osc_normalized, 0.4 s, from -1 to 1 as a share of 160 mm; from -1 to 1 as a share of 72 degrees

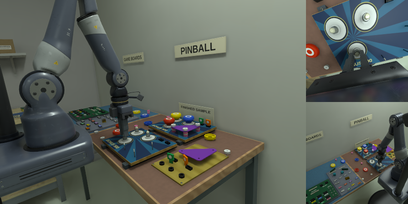R 312 -10 45, 0 0 -100, -1 -100 0, 19. Base. Camera 8 -665 312, 56 80 -21, 80 -59 -9

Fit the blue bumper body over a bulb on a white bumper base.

[0.232, 0.157, 0.124, 0.000, 0.000, 0.000, -0.04, 0.000, 0.000, 0.000]
